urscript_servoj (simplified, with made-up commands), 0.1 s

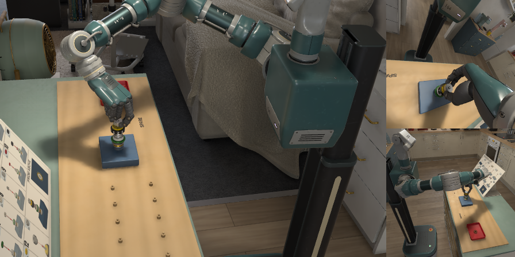R joints 114 23 -123 74 -27 89 68, 512 -55 129, 0 0 -100, -85 53 0, 16, tips 16 30 124, 24 61 125, 7 62 125, -10 43 56, -22 42 51. Torso joints 635. Base. Camera 504 1054 894, -14 -80 -58, -99 13 7
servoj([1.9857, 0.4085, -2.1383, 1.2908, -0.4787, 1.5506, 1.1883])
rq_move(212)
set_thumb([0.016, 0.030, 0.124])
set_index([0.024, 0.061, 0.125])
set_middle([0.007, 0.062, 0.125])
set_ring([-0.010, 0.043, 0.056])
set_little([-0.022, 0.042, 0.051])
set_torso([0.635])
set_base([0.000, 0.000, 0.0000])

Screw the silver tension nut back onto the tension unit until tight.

servoj([2.0269, 0.5000, -2.1679, 1.3993, -0.4382, 1.3404, 1.4368])
rq_move(252)
set_thumb([0.015, 0.034, 0.123])
set_index([0.024, 0.059, 0.125])
set_middle([0.006, 0.059, 0.124])
set_ring([-0.010, 0.044, 0.055])
set_little([-0.021, 0.041, 0.052])
set_base([0.000, 0.000, -0.0002])
